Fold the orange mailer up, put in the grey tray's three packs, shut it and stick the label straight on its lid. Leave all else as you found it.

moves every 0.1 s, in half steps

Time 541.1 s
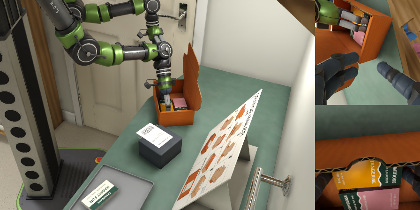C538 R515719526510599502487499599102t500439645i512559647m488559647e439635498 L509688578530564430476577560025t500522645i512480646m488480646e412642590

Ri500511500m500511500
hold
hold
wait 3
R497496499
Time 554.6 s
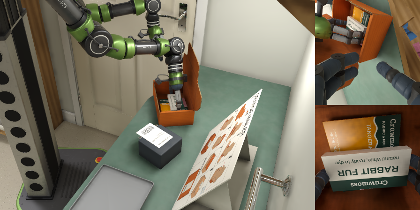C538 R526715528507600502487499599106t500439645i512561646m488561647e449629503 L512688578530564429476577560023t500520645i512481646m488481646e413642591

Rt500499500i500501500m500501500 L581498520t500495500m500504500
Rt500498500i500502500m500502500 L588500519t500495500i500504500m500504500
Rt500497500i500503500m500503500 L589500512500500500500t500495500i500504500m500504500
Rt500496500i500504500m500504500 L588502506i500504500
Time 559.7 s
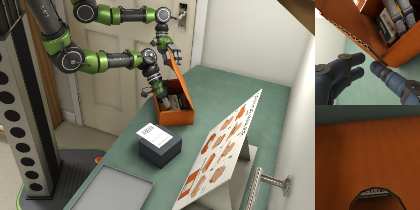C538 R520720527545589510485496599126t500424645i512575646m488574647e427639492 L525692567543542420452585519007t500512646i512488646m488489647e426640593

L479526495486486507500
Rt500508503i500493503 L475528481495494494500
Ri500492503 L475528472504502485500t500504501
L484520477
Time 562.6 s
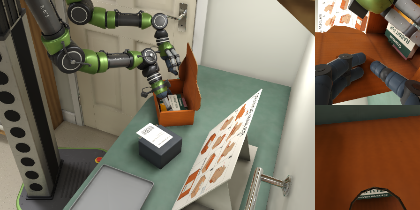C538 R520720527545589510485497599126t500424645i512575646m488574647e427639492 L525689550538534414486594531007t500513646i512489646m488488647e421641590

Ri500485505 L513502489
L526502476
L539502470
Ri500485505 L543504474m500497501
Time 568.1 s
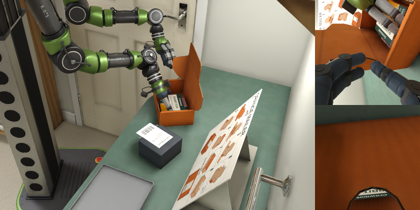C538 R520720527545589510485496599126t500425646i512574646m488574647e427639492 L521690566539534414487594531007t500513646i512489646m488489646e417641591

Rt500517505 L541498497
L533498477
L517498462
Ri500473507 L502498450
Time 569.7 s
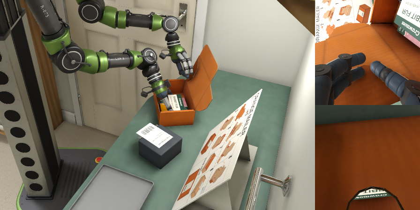C538 R520720527545589510485496599126t500425645i512574646m488574647e427639492 L537690545539534414487594531007t500513646i512489646m488489647e434638589

Rt500517506
hold
L500500500m500497500
L488496508500502500500
L474490520
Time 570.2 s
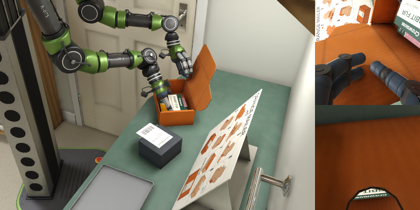C538 R520720527545589510485496599126t500425646i512574646m488574647e427639492 L536689546538534414487594532008t500513646i512489646m488487647e433638589

L466490530
Ri500472507 L465492537
L471498541
L479500544m500501500
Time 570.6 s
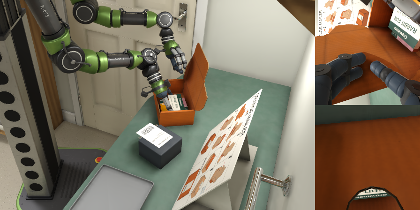C538 R520720527545589510485496599126t500425646i512574647m488574647e427639492 L531688551538534414487594532008t500513646i512489646m488486647e427640590

L490502543
L497504539m500502500
Rt500516505 L502504539
L505504538
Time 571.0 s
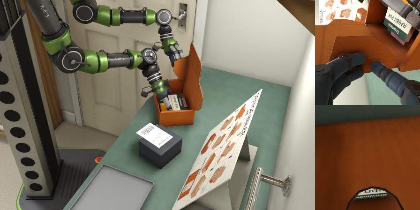C538 R520720527545589510485496599126t500425646i512574647m488574647e427639492 L529688560538534414487594532007t500513646i512489646m488488647e426640592

L507504541
L508504543
L507502532
hold
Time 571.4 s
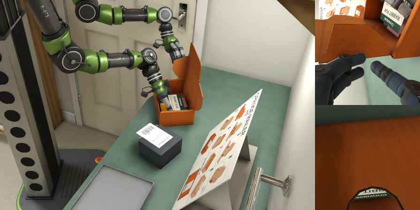C538 R520720527545589510485496599126t500425646i512574647m488574647e427639492 L530688566538534414487594531007t500513646i512489646m488488647e428640593

hold
hold
R496498496t500513502i500481503m500496500 L493500499t500504500i500496501m500496500
R493468495t500514500i500484501m500488500 L486498503t500512500i500487501m500488500
R484438495t500510499i500489499m500488500 L478496504t500520500i500480501m500480500
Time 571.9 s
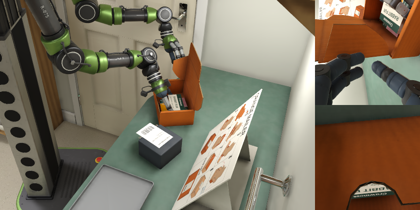C538 R520719527544589510485496599113t500435647i512562649m488569647e426640491 L529689567538534414487594532014t500517646i512485647m488485647e427640593

R477410494t500507498i500494498m500489500 L474492506t500525500i500474500m500477500
R464400495t500506499i500493498m500494500 L469492504500502500500t500527500i500473500m500473500
R462402492503500501500t500497500i500490499m500502500 L469492504t500528499i500471499m500471499
R475424477509502505500i500489500 L466492503508502498500t500528499i500471499m500472499
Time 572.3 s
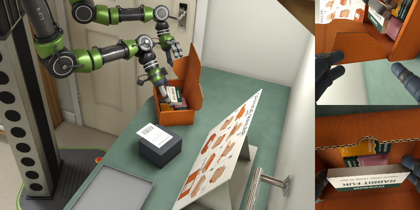C538 R515703526544589510485496599102t500439645i512553646m488563646e419641487 L525687568537534414487594532075t500547646i512455648m488456647e422641593

R489448461517506507500i500487500 L463494503517500498500t500527499i500475500m500474500
R499466445525508510500t500499500i500487500 L460494500523500497500t500517500i500485500m500484501
R499472440528508511500i500488500 L456492497526500498500t500509500i500489499m500490500
R501472439529506510500i500488500 L454490496527502496500t500504499i500494499m500494499
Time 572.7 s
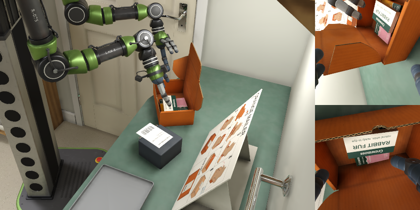C538 R514695518540589520489483598099t500435646i512539646m488565647e414642482 L518687568538544418488590543125t500573646i512430647m488430647e414642591

R499472440529506510500i500488500 L453490494527502496500
R501474439529508510500i500488500 L455492491527502496500t500502500
R504476440528508511500i500488500 L457494486528502497500
R506480439528508511500i500488500 L463494478528502497500m500499500
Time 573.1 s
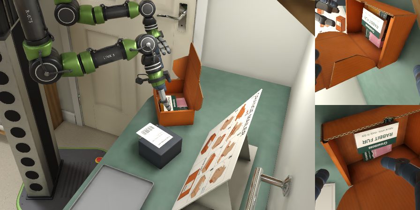C538 R515690508535587534495465594092t500436646i512525647m488565647e412642480 L511685567538556426490581557126t500576645i512426646m488427646e405642589

R507484438528508511500i500488500 L466494472527502496500
R508486436528508511500t500502500i500500499m500498500 L471494465525502497500
R510488435528508511500t500508501i500499499m500494501 L476494461525502497500
R511490437528506511500t500507500i500495500m500492500 L483496457527502496500
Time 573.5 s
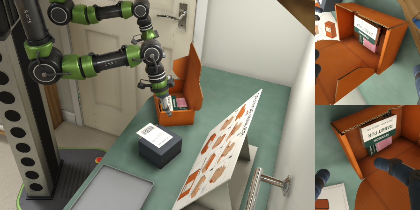C538 R516688499532583546501451587087t500437646i512517646m488564647e414642480 L506685562538566435492573568126t500576646i512426646m488426646e400642590

R514494437529506513500t500511500i500496501m500488500 L487496455527502496500
R515498437529508513500t500510500i500496501m500489500 L490498453527500496500
R515500437529508513500t500511500i500496500m500489500 L493500454525500497500
R518500437528508511500t500511500i500497500m500488500 L497502453525502497500
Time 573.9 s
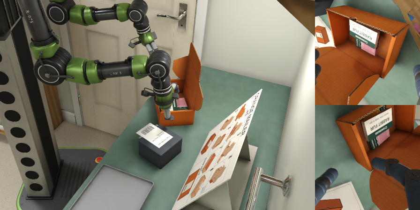C538 R519687487528575560510435576065t500450646i512514647m488550647e420641478 L504685554540575448494559580126t500575646i512426646m488426646e400642591

R522500440528508511500t500511500m500489500 L497502454528502497500
R527502442528508511500t500511500m500488500 L502504454528502497500
R531502446528508511500t500511500m500488500 L505506455527502496500
R540502454528506511500t500512500m500488500 L507508456525502497500
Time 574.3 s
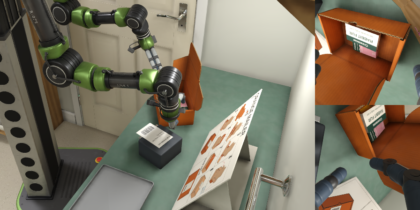C538 R524687477526565571518424563044t500463646i512511647m488537647e430639473 L505686546540582461496545589126t500575646i512426646m488426646e406642590

R546502462528508511500t500513500m500488500 L509508455525502497500
R552504474528508511500t500513500m500488500 L513510458526502498500
R556504486528508511500t500513500m500487500 L514512460528502497500
R559506498528508511500t500513500m500487500 L514514462528500497500
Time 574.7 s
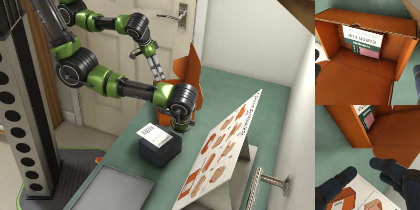C538 R532688472525555579525417550025t500476646i512511647m488525647e443635466 L507688540541587472497532595126t500575646i512426646m488426646e413642585

R558506505528508511500t500507500m500489500 L516514461527500496500
R556508514525506510500t500506500m500494500 L517514462525502497500
R554508520520506508500t500503499i500498499m500498499 L517514462525502497500
R550508529i500500499m500498500 L517512462525502497500
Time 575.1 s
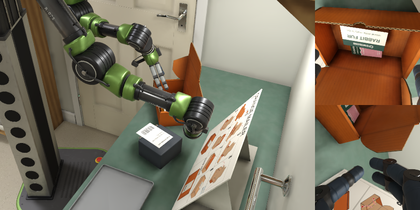C538 R543689474525542587533412533008t500487646i512511647m488513647e457626461 L511691532543590488498514599126t500575646i512426646m488426646e421640578

R546508535i500500499m500498500 L517514462522502496500
R543510541i500501500 L518518469514500497500
R538510541500500500500 L518526478506500499500
R526508530 L519538488
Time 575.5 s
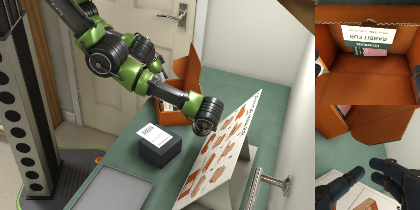C538 R552691480525540588534411531006t500488645i512511646m488511647e467619461 L514694527544590497499504600126t500575646i512426646m488426646e427638570

R512502516 L519548497
L521554503
L521554505
L521554505
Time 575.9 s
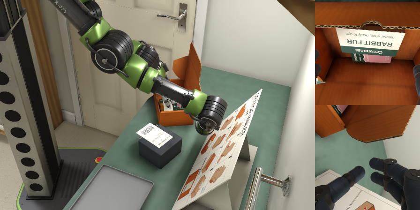C538 R554692482525540588534411531006t500488645i512511646m488511647e470617461 L518702526544590497499504600126t500575646i512426646m488426646e431636568

L518554505
L515554504
L513552503
L509548505
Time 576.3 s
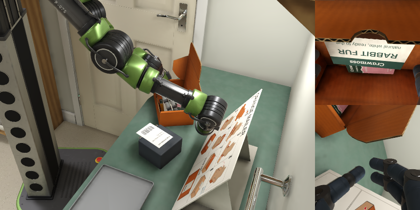C538 R553692482525541588535411531006t500488645i512511646m488511647e470617461 L521713527544590497499504600126t500575646i512426646m488426646e435634565

L506542504
L502534504
L499528503
L498526501
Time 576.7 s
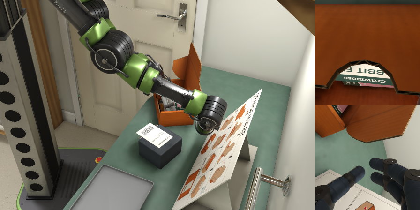C538 R553692482525541588534411531006t500488645i512511646m488511647e470617461 L523720527544590497499504600126t500576646i512426646m488426646e438632562

L497526504
Lt500498500
R499500503 L496524506
Lt500496501
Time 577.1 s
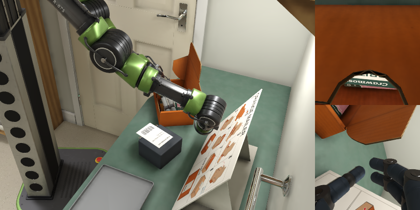C538 R553692482526540588534411531006t500488645i512511646m488511647e470617461 L523720526545589497499504600126t500578644i512424646m488426646e440631561

Li500502501
Lt500495502i500503502
Lt500495503
Lt500494503i500504502
R501500502
R502500504 Lt500493503
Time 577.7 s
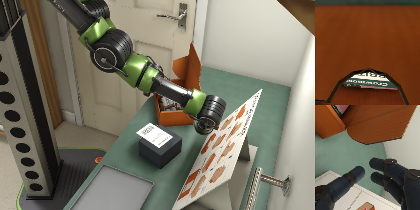C538 R553692482525540588534411531006t500488645i512511646m488511647e470617461 L523720526545589497499504600126t500578644i512424646m488426646e440631561

Li500505502
Lt500492503
Li500506502
hold
Lt500491504i500507503
R500498513
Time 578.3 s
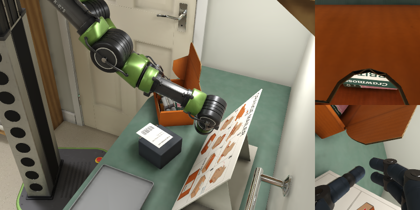C538 R553692482525541588534411531006t500488645i512511646m488511647e470616461 L523720526545589497498504600126t500577644i512424646m488426646e440631561

R496498533 Lt500490504i500508503
R492498546500502500500 Lt500490504i500508503
R486498547501504502500 Lt500489504
R475496535502504508500 Lt500489505i500509504
